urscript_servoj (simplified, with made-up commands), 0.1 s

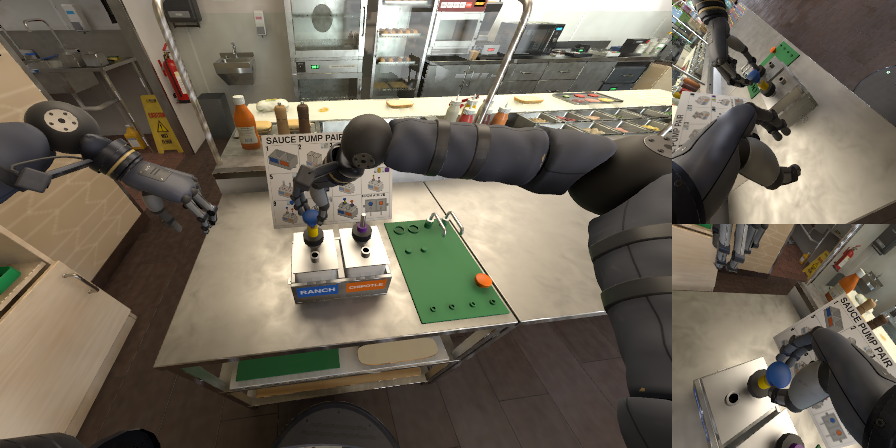R joints 102 21 -91 103 80 -57 40, 494 79 230, -1 6 -100, 65 76 4, 36, tips 15 20 124, 24 71 126, 5 71 125, -10 43 56, -22 42 51. L joints 98 76 -85 102 126 -82 -57, 441 322 232, -1 0 -100, -10 100 0, 44, tips 15 -17 124, 23 -76 126, 6 -77 125, -10 -40 66, -21 -39 59. Torso joints 648. Base. Camera 132 5 562, 71 4 -71, 6 -100 0
right: servoj([1.7787, 0.3725, -1.5884, 1.8050, 1.4024, -0.9925, 0.6895])
right: rq_move(160)
right: set_thumb([0.015, 0.020, 0.124])
right: set_index([0.024, 0.071, 0.126])
right: set_middle([0.005, 0.071, 0.125])
right: set_ring([-0.010, 0.043, 0.056])
right: set_little([-0.022, 0.042, 0.051])
left: servoj([1.7073, 1.3341, -1.4879, 1.7760, 2.1942, -1.4332, -1.0007])
left: rq_move(138)
left: set_thumb([0.015, -0.017, 0.124])
left: set_index([0.023, -0.076, 0.126])
left: set_middle([0.006, -0.077, 0.125])
left: set_ring([-0.010, -0.040, 0.066])
left: set_little([-0.021, -0.039, 0.059])
set_torso([0.648])
set_base([0.000, 0.000, 0.0000])

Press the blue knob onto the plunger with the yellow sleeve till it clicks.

right: rq_move(128)
right: set_thumb([0.015, 0.014, 0.124])
right: set_index([0.024, 0.079, 0.126])
right: set_middle([0.006, 0.079, 0.126])
right: set_ring([-0.010, 0.042, 0.059])
right: set_little([-0.022, 0.041, 0.053])
left: set_ring([-0.010, -0.040, 0.065])
set_base([0.000, 0.000, -0.0002])
